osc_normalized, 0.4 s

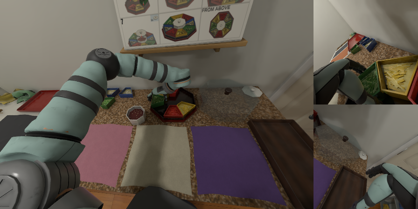R 480 -271 975, 0 0 -100, 100 0 0, 81, tips 13 -10 103, 18 89 104, 3 89 105. L 562 249 840, 9 14 -99, 35 -93 -10, 76, tips 12 5 104, 18 -83 106, 3 -84 105. Base. Head 26 36. Camera 199 37 1264, 57 35 -74, 42 -90 -11

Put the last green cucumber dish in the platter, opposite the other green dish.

[0.000, 0.000, 0.000, 0.000, 0.000, 0.000, -1.00, 0.000, 0.000, 0.000, 0.000, 0.000, 0.000, 0.000, 0.000, 0.000, -0.001, -0.001, 0.022, 0.000, 0.000, 0.000, -0.93, -0.001, 0.006, 0.000, 0.000, -0.008, 0.002, 0.000, 0.000, 0.000, 0.000, 0.000, 0.000, 0.000, 0.000]
